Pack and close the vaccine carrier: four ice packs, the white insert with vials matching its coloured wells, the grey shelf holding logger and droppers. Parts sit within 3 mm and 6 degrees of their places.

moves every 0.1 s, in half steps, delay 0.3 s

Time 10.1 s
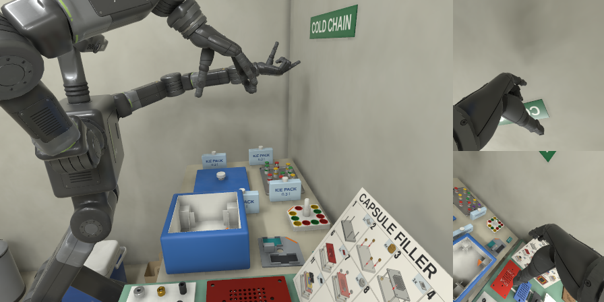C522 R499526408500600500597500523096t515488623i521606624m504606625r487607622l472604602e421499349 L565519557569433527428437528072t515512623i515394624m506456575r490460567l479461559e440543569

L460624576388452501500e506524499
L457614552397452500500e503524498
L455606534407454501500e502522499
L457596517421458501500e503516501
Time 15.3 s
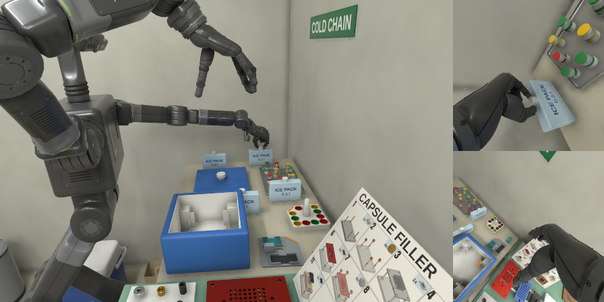C522 R499526408500600500597500523096t515488623i521606624m504606625r487607622l472604602e421499349 L541631594500587550400500499009t515471624i515438625m506456570r490459562l479460556e440576566

L468444402500526500500m500500497r500499497l500499498
L467454396498528501500
L468458395498530501500
L468462395500532500500i502513496m500499498r499499499l500499499e487486513
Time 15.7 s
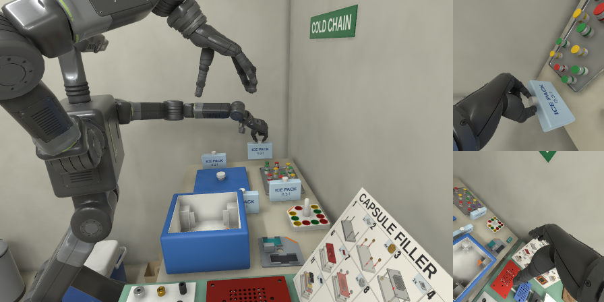C522 R498526408500600500597500523096t515488623i521606624m504606625r487607622l472604602e421500349 L538619583505587550401500511009t515471624i515438625m507456567r491460559l479460554e435572574

L466464392500532500500e494484509
L466466394498530501500
L466468392498532501500
L467468393498532501500
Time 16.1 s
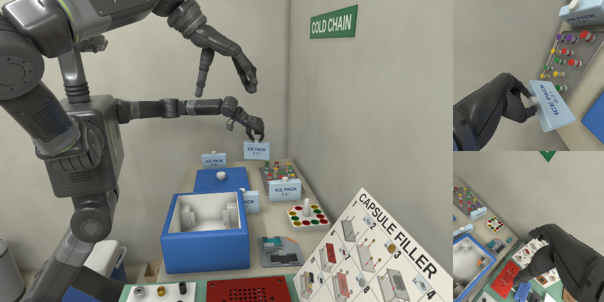C522 R499526408500600500597500523096t515488623i521606624m504606625r487607622l472604602e421499349 L532610561516587548405500532010t515471624i515438625m507456564r490459557l479459552e430570578

L467472393498530501500
L466472392500530500500
L466474394500532500500e522492482
L466474394498532501500e523488481
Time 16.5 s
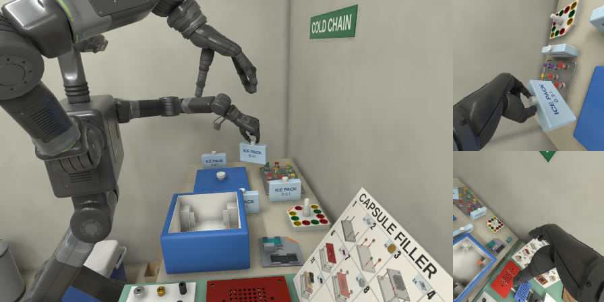C522 R499526408500600500597500523096t515488623i521606624m504606625r487607622l472604602e421499349 L526604539526587542415500552010t515471624i515438625m507455563r490458556l478458552e431568578

L466474394498532501500e528488476
L466476392500532500500e532492471
L467478393500532500500e532492468
L466480394498530501500e535492462
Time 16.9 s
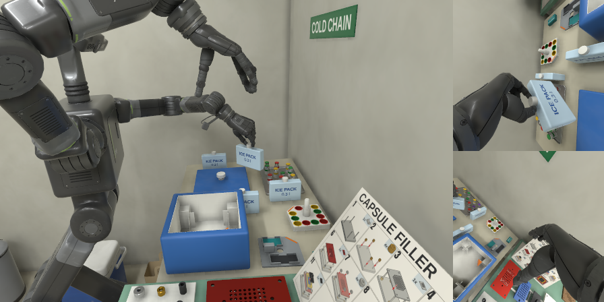C522 R499526408500600500597500523096t515488623i521606624m504606625r487607622l472604602e421499349 L519599516535587535429500570010t515471624i515438625m507455563r490458556l478458552e435567575

L466478394497530499500e537492456
L466482394499532498500e537494454
L467482393500532500500e539492448
L466484394500532500500e539492441
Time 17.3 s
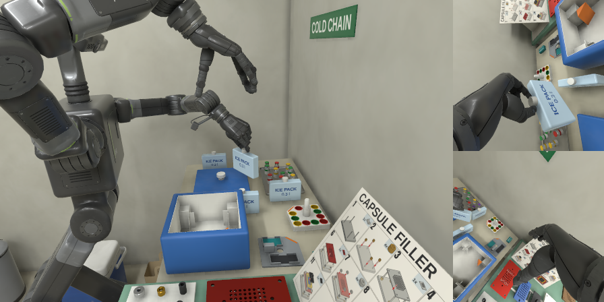C522 R499526408500600500597500523096t515488623i521606624m504606625r487607622l472604602e421499349 L513595493542587526447500585010t515471624i515438625m507455563r490458556l478458551e442565567

L466484394498532501500e537492438
L466490394498532501500e534496437
L468492398500532500500e530498435
L469498404499530498500e526502435
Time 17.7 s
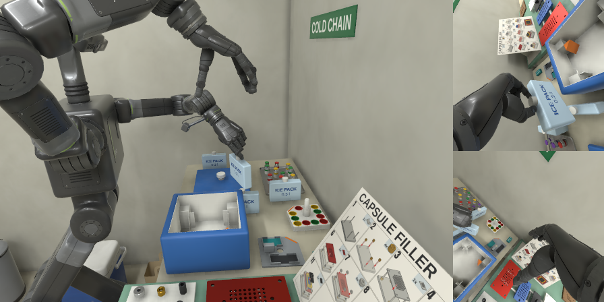C522 R499526408500600500597500523096t515488623i521606624m504606625r487607622l472604602e421499349 L507592470547587516468500595010t515471624i515438625m507455563r490458556l478458552e450563557

L472504416497526499500e521502443
L479518443498518501500
L488522470500510500500
L494514490
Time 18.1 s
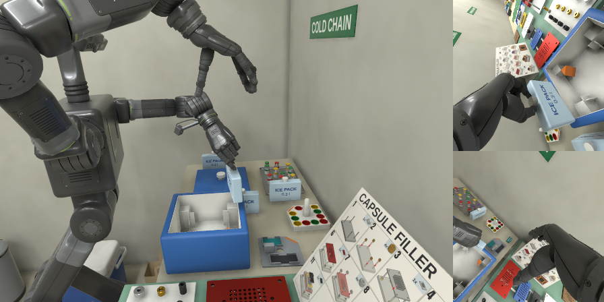C522 R499526408500600500597500523096t515488623i521606624m504606625r487607622l472604602e421499349 L500591447549587505490500600010t515471624i515438625m507455563r490458556l478458551e457563543

hold
hold
hold
hold
